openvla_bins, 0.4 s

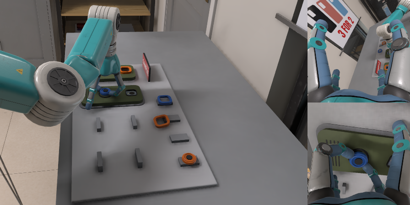R -137 -26 904, -7 83 55, 89 29 -34, 26, tips 0 -20 111, 77 0 122, 0 20 111, -82 0 119. L -235 -492 923, 63 52 -58, -76 28 -58, 126, tips 0 73 123, 73 0 123, 0 -73 123, -73 0 123. Base. Camera 511, 6 -83 -55

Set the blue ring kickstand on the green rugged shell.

128 131 129 128 128 128 23 128 128 128 128 128 128 128 129 128 127 128 127 128 128 128 128 128 128 255 128 128 128 128 128 128 128 128 128 128 128 128 128 128 128
